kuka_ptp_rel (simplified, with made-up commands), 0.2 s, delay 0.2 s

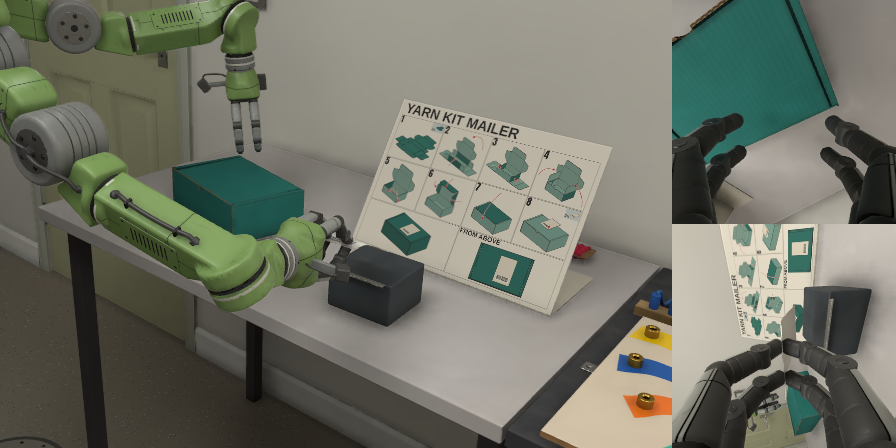R joints 66 5 44 28 113 -108 113, 489 -510 161, 88 42 -21, -20 -6 -98, 0, tips 18 -7 146, 18 5 146, -18 6 146, -18 -5 146. L joints -16 32 33 34 144 113 41, 649 34 145, 9 -5 -99, 46 89 0, 80, tips 18 48 147, 18 -48 147, -18 -48 147, -18 48 147. Torso joints 781. Base. Camera -132 -1353 642, 55 74 -40, 82 -58 5

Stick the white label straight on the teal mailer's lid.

R: PTP_REL {A1 -1.24, A2 -2.46, A3 1.17, A4 1.79, A5 -0.72, A6 2.87, A7 -0.84}
L: PTP_REL {A1 0.04, A2 -0.11, A3 0.09, A4 0.06, A5 -0.01, A6 0.06, A7 -0.07}
L: GRIP(67.6)
L: SET_thumb({thumb_x 0.0, thumb_y -8.0, thumb_z 0.0})
L: SET_index({index_x 0.0, index_y 8.7, index_z -0.1})
L: SET_middle({middle_x 0.0, middle_y 8.9, middle_z 0.0})
L: SET_ring({ring_x 0.0, ring_y -8.7, ring_z 0.2})
